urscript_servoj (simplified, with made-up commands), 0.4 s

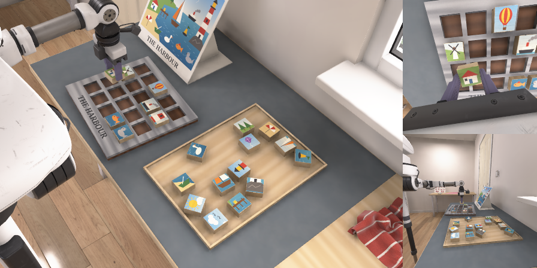R joints -90 88 88 99 92 92 -4, 638 336 80, 0 0 -100, -10 -99 0, 44. Torso joints 586. Base. Camera 100 -552 982, 47 44 -76, 71 -71 3
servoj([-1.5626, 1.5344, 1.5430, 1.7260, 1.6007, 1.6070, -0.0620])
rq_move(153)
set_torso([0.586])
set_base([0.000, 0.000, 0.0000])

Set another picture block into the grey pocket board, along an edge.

servoj([-1.5760, 1.5116, 1.5786, 1.6462, 1.6367, 1.5700, 0.1543])
rq_move(176)
